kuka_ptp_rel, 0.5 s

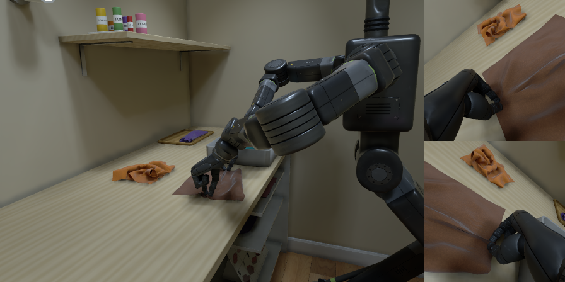R joints 90 14 -119 102 39 -64 109, 462 12 813, -1 7 -100, 100 4 0, 0, tips 15 40 122, 17 54 123, 7 45 63, -10 43 56, -22 41 51. L joints 61 64 -86 119 31 -57 75, 438 249 816, 0 -7 -100, -100 -4 0, 0, tips 15 -38 125, 16 -52 126, 6 -44 64, -10 -41 57, -22 -41 52. Torso joints 295. Base. Camera 77 1053 1191, 38 -89 -24, -92 -39 -2

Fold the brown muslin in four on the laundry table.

R: PTP_REL {A1 2.88, A2 1.20, A3 2.18, A4 4.08, A5 2.82, A6 -2.84, A7 -0.71}
L: PTP_REL {A1 2.47, A2 1.93, A3 1.84, A4 3.81, A5 3.76, A6 -3.04, A7 -1.53}
L: GRIP(0.3)
L: SET_middle({middle_x 0.0, middle_y -1.0, middle_z 0.1})
L: SET_ring({ring_x -1.0, ring_y -1.1, ring_z -0.9})
L: SET_little({little_x -0.4, little_y -0.9, little_z -1.0})
